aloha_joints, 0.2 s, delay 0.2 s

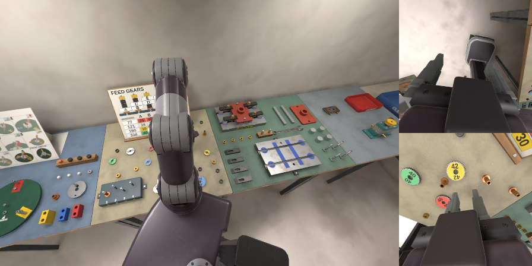R joints 67 28 34 103 1 16 -58, 190 -496 94, 0 1 -100, -18 -98 -1, 31. L joints 18 15 8 124 0 33 -18, 356 283 237, 0 0 -100, 0 -100 0, 94. Torso joints 821. Base. Head -72 54. Camera -37 -70 827, 18 -55 -81, -95 -30 0
[0.311, 0.263, 0.141, 2.167, 0.003, 0.572, -0.314, 1.00, 1.175, 0.485, 0.586, 1.805, 0.022, 0.274, -1.017, 0.33, 0.821, 0.000, 0.000, 0.000, -1.263, 0.950]

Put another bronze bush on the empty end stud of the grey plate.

[0.310, 0.263, 0.141, 2.168, 0.001, 0.571, -0.311, 1.00, 1.379, 0.671, 0.493, 1.562, 0.001, 0.416, -1.194, 0.36, 0.821, 0.000, 0.000, 0.000, -1.262, 0.950]
